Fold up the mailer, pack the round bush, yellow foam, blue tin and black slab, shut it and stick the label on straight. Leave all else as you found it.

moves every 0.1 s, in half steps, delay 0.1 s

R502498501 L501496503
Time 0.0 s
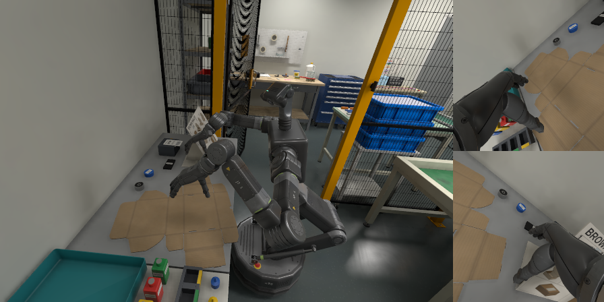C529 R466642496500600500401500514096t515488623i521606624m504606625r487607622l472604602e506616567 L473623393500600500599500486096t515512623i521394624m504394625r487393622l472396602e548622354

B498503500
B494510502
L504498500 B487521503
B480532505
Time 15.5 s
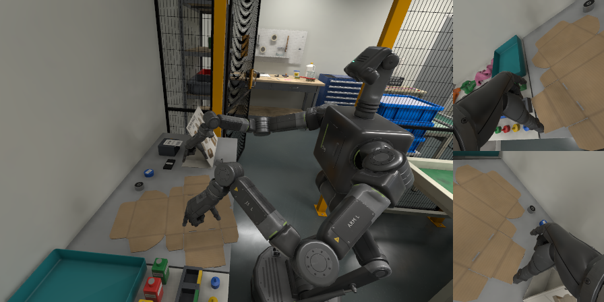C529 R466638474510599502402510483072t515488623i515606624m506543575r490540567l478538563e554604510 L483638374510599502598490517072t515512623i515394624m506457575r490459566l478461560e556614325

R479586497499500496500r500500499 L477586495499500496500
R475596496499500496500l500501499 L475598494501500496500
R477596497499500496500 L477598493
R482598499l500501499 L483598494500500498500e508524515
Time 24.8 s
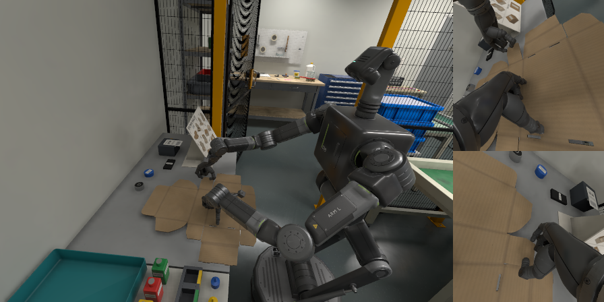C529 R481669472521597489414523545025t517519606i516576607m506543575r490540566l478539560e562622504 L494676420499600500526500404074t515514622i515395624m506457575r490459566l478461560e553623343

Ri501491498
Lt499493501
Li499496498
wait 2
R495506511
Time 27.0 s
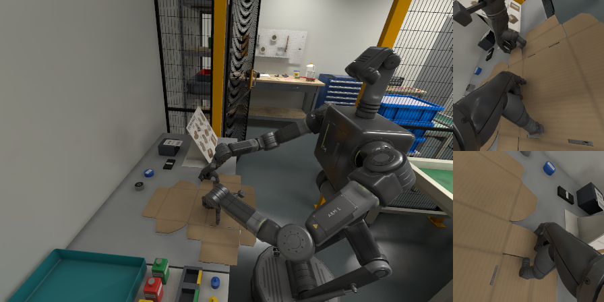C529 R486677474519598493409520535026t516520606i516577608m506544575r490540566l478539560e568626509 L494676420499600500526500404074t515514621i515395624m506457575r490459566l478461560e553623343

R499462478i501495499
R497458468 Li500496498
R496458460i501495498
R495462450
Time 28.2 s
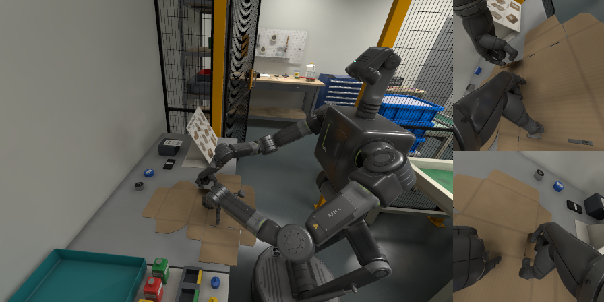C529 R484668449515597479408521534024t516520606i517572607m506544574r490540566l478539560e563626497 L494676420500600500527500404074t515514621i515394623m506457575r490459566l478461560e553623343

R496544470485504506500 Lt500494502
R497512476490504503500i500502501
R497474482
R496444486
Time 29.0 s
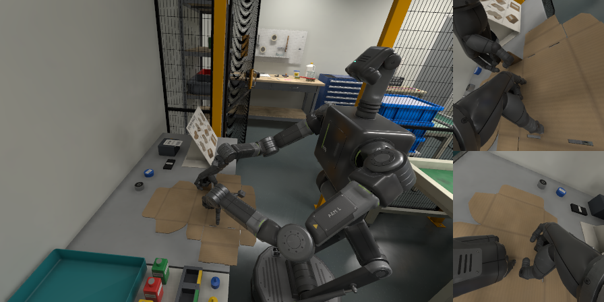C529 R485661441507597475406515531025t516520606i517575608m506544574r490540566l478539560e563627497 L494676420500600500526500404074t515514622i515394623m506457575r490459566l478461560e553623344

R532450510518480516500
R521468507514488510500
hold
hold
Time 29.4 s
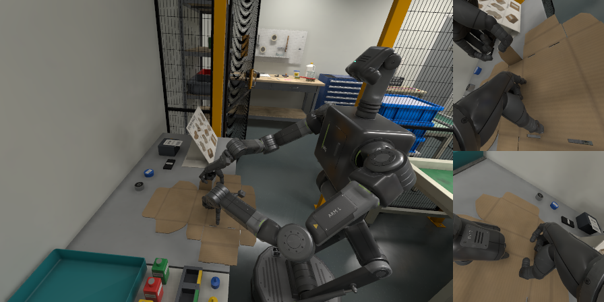C529 R490654443501599485403505523025t516520606i517575608m506544574r490540566l478539560e564626501 L494676420499600499526500404073t515513622i515393623m506457575r490459566l478461560e553623344

Li500492496
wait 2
Lt501495501
R496502503
hold
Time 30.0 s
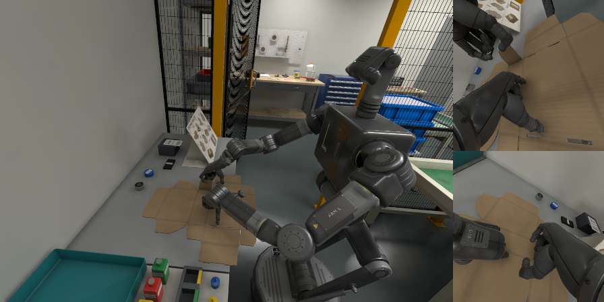C529 R490654443502599485403505523025t516520606i517575608m506544574r490540566l478539560e564626501 L494676420500600499526499404073t515513622i515392623m506457575r490459566l478461560e553623344

hold
hold
R498500500 Li499493496
Li499493496
hold
Lt500495501
hold
Li499494497
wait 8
Li500494497
R508502503500498502500e504500512
R548506507506496513500e529516534
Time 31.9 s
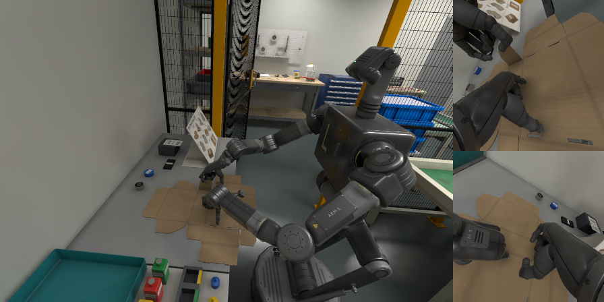C529 R489654442502599485403505523025t516520606i517575608m506544574r490540566l478539560e564626501 L494676420500600499526499404073t515513622i515392623m506457575r490459566l478461560e553623344

R593512511512494525500e558532552
R619516513514494530500e577540558 Li499494497
R623514512515492532500e578536553
R623516511515492532500e580532549
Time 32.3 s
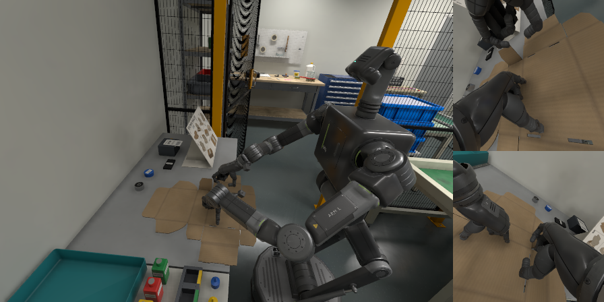C529 R509656445483598494403485518025t516520606i517575608m506544574r490540566l478539560e577632512 L494676420500600499526499404073t515513622i515393623m506457575r490459566l478461560e553623344

R623518511515492532500e579528543
R621518511515494532500e580524539 Li500495497
R617524511514494530500e580520533
R598546506511496521500
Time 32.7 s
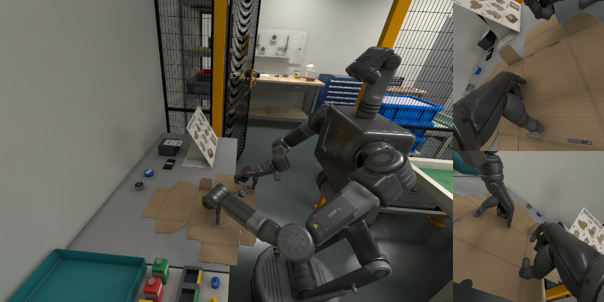C529 R530659447465594501407465512025t516520606i517575608m506544574r490540566l478539560e589636518 L494676420499600499526499404073t515513622i515393623m506457575r490459566l478461560e553623344

R575572501506498511500 Lt501495501
R542586500
R516582500e526508500
R494570501
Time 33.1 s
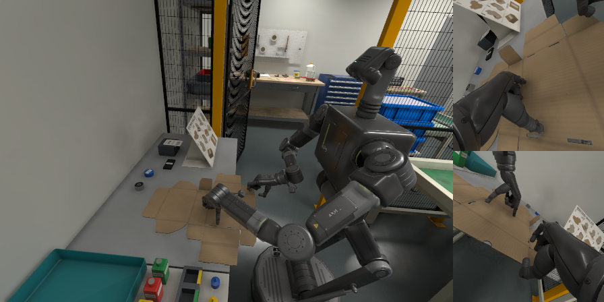C529 R543672447457590504410457509025t516520606i517575608m506544574r490540566l478539560e602640521 L494676420499600499526499404073t515513622i515393623m506457575r490459566l478461560e553623344

R478554501
R464534505
R458514506
R470502504
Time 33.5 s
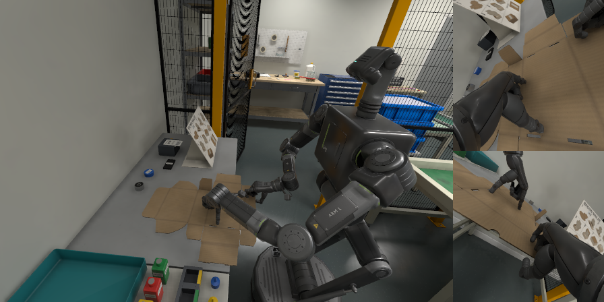C529 R539681448457590504410457509025t516520606i517575608m506544574r490540566l478539560e602641520 L494676420499600499526499404073t515513622i515393623m506457575r490459566l478461560e553623344

hold
R496500501 Lt501495501
hold
Lt502495501
Li501495497
hold
R496498501
R496486501501498496500
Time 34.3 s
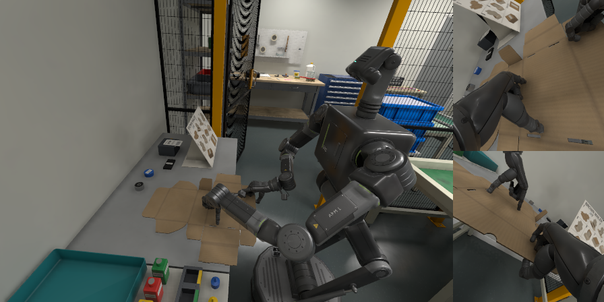C529 R536681448458590504410457509025t516520606i517575608m506544574r490540566l478539560e601640520 L494676420499600499526499404073t515513622i515393623m506457575r490459566l478461560e553623344

R494474501501500492500
R490460503498500484500e475488506
R482452503497500478500t501500500e464484505 Li500495497
R472446504499500476500e456480502
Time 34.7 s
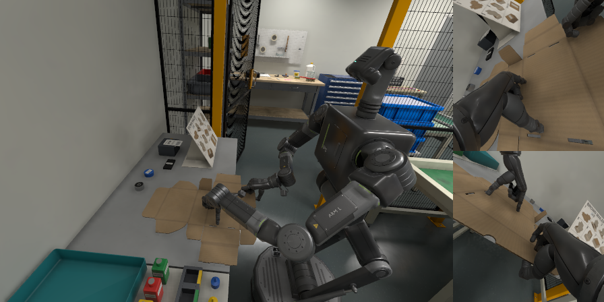C529 R535675448466594503407466509026t516518607i517575608m506544574r490540566l478539560e597638521 L494676420499600499527499404073t515513622i515393623m506457575r490459566l478461560e553623344

R462446503499500478500
R454452503498500486500
R446460502
R440472503t501502498
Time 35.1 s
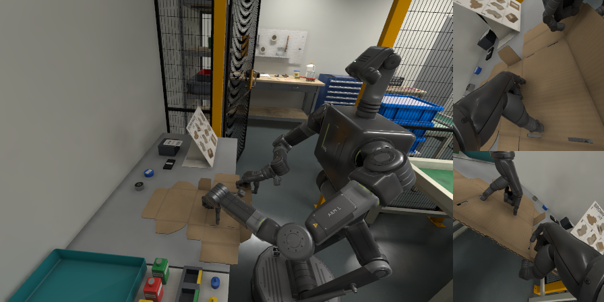C529 R528667449475597502404475509026t516518607i517575608m506544574r490540566l478539560e590635520 L494676420499600499527499404073t516512622i514393623m506457575r490459566l478461560e553623344

R436484505500500498500t501503498
R434496506t502503498
R432506506e471488492 Lt500496501i502495498
R436520505t501502499e475490492 Li503495498
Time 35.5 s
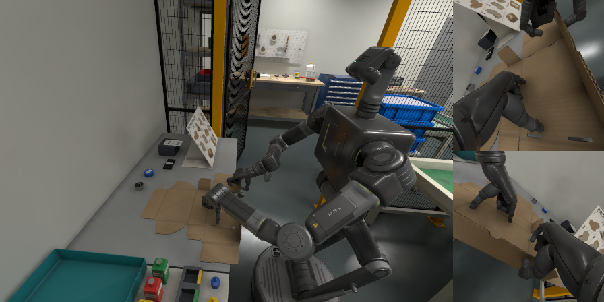C529 R519665450476597502403476509025t517519606i517575608m506544574r490540566l478539560e586634519 L494676420499600499527499404073t516512623i514392623m506457575r490459566l478461560e553623344

R444520506
R472492502
R502460500500500502500
R535444501501500506500 Li503495498
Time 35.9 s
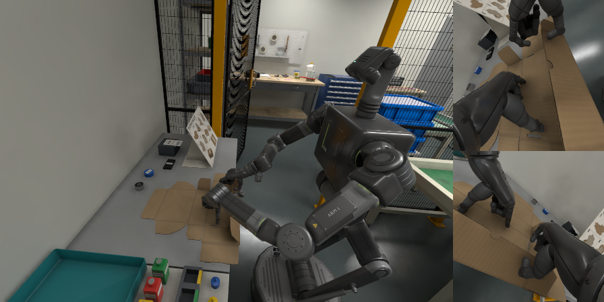C529 R511664450476597502403476509024t517520605i517575608m506544574r490540566l478539560e581631518 L493676420499600499527499404073t516512623i514392623m506457575r490459566l478461560e553623344

R547450503501500508500
R537472503t500500501 Li503496498
Rt499499501
R502500500
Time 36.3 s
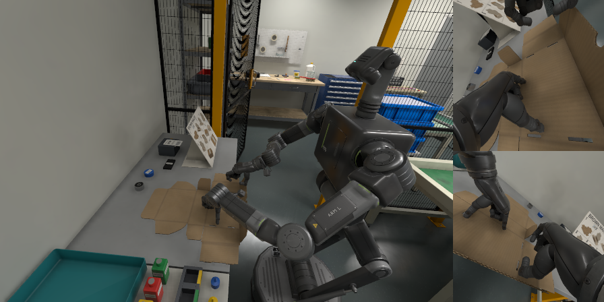C529 R518657451472596502404472509024t517521606i517575608m506544574r490540566l478539560e583631520 L493676420499600499527499404073t516512623i515392623m506457575r490459566l478461560e553623344

Lt499496500i504496498
hold
Rt500499500
Lt498494502
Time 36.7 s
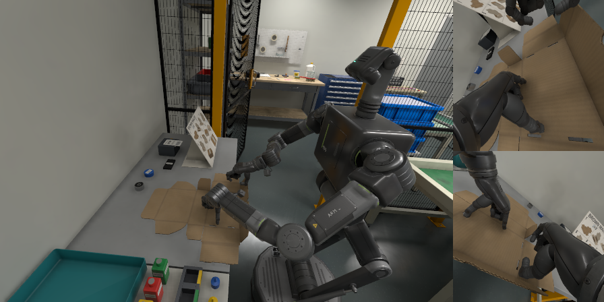C529 R518657451472596502404472509024t517520606i517575608m506544574r490540566l478539560e583632520 L493676420499600499527499404073t516513622i515392623m506457575r490459566l478461560e553623344

Lt498494502i503496498
R498500498
hold
Lt498494501
hold
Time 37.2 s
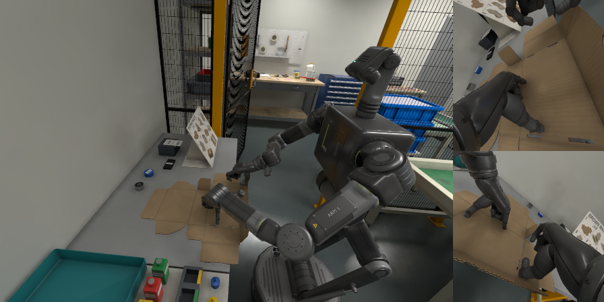C529 R518657450473596503404472509025t517519606i517575608m506544574r490540566l478539560e583632520 L493676420499600499528499404073t516513622i515393623m506457575r490459566l478461560e553623344

hold
Li503495498
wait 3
Lt497495500
hold
Lt497495501i503496498
R500500502i499501499
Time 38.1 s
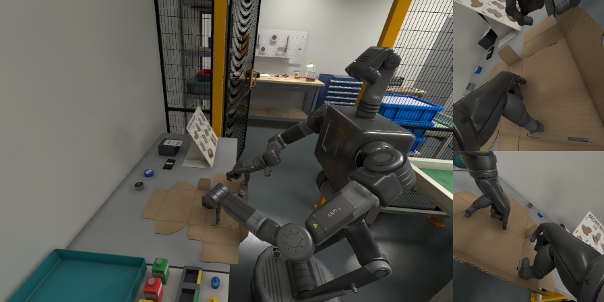C529 R518657450472596502404472509025t517519606i517575608m506544574r490540566l478539560e583632520 L494676420500600499528499404073t516512622i515392623m506457575r490459566l478461560e553623344

R509486519499492506500t498493505i498507504e513484534 Li503497498
R522468541498480516500t498489512i498512513e539462575
R531452560499472524500t499486516i500513517e564442604
R535448564498468527500t500484513i500515512e579428610
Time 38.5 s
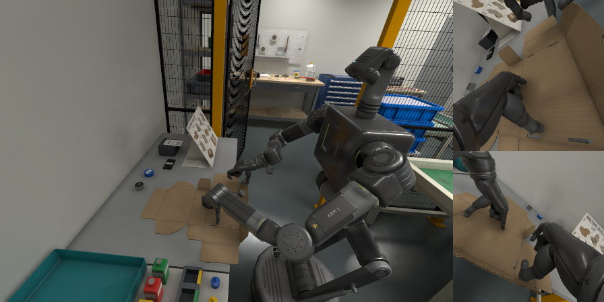C529 R520654454468595501405468504035t516513612i515582614m506544574r490540566l478539560e586629526 L493676421500600499528500404073t516513622i515393623m506457575r490459566l478461560e553623344

R533456560498470525500t501483506i501512505e581424597 Li503495498
R530470550499474522500t501486501i500512499e576426580 Lt497494501
R519496534500482514500t500491499i501508498e558452548
R510524517t499495499e535482521
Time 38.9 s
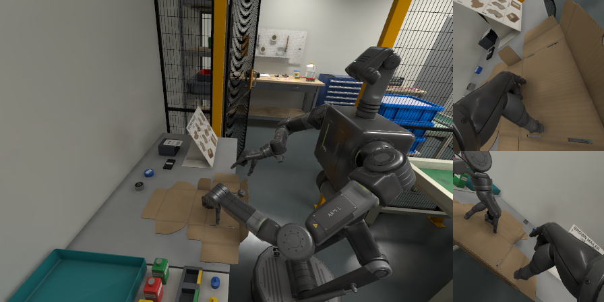C529 R526645465453588492413453486064t516493624i515600625m506544574r490540566l478539560e601615545 L494676420499600499528499404073t515513622i515393623m506457575r490459566l478461560e553623344

R501548506i500503499
R498556500
R494566501 Li504496498
R492574501
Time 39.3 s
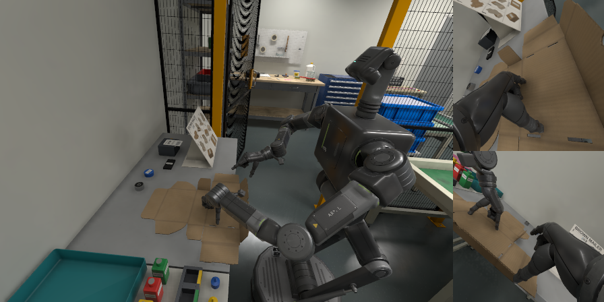C529 R527654467451587490415450483072t515488623i515606623m506544574r490540566l478539560e607615546 L494676420499600499528499404073t515512622i515392623m506457575r490459566l478461560e553623344

R492560501
Lt497494501
R496506499
hold
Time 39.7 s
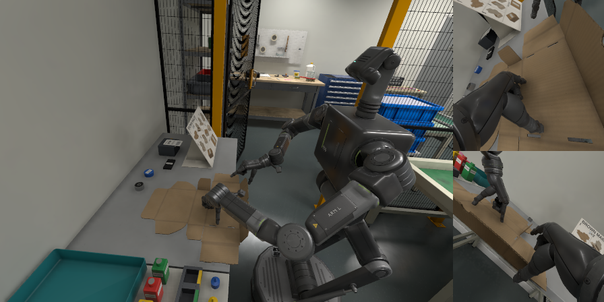C529 R527663467451587490415450483072t515488623i515606623m506544574r490540566l478539560e608619545 L494676420499600499528499404073t515513622i515392623m506457575r490459566l478461560e553623344

hold
R498500500
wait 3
R472502504
R447504510e473498494
R426502509e462500489
R428502502e460502486
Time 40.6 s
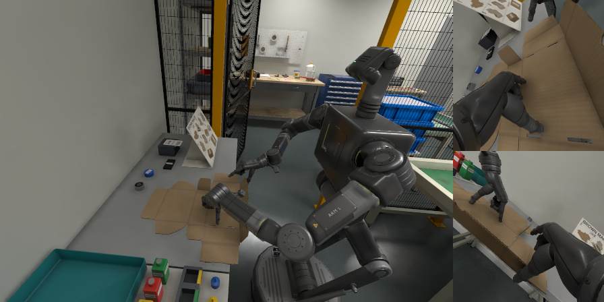C529 R522663468451587490415450483072t515488623i515606623m506544574r490540566l478539560e606619544 L494676420499600499528499404073t515513622i515392623m506457575r490459566l478461560e553623344

R430500492e456510478 Li504496498
R434500479e454516472
R442500464e450522465
R451500453e452524459 Li504496498
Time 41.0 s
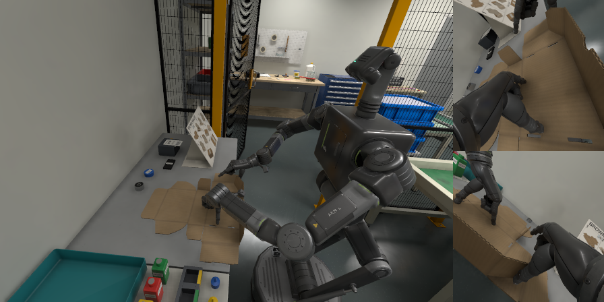C529 R509664467451587490415450483073t515487623i515606623m506544574r490540566l478539560e598620540 L494676420499600499528499404073t515513622i515393623m506457575r490459566l478461560e553623344

R463500443e457526456
R474500435e461526451
R488504433501500492500t501502500e459522451
R498510434504500483500e455514452
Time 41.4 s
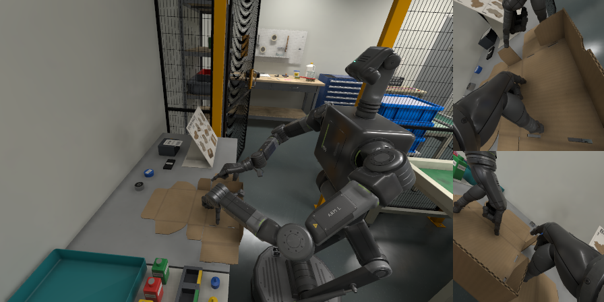C529 R502664455451587490415451483073t514487623i515606623m506544574r490540566l478539560e587626530 L493676420499600499528499404073t515513622i515393623m506457575r490459566l478461560e553623344

R511518436506500473500t501501500e451508455
R524520442508500469500
R538518454506502473500
R543508465503500481500t502500500
